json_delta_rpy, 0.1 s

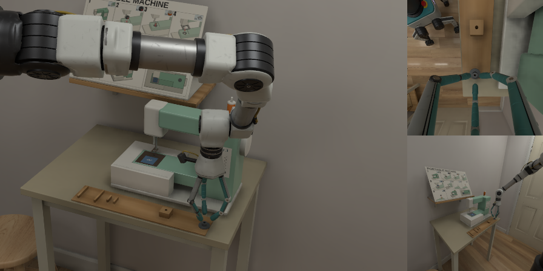R 283 -564 845, 0 0 -100, 61 -79 0, 24, tips 0 -19 199, 16 9 199, -16 9 200. Base. Camera -945 -427 1757, 88 -8 -47, -6 -100 6

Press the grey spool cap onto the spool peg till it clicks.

{"arm": {"position": {"x": 0.6, "y": 0.6, "z": -4.7}}}
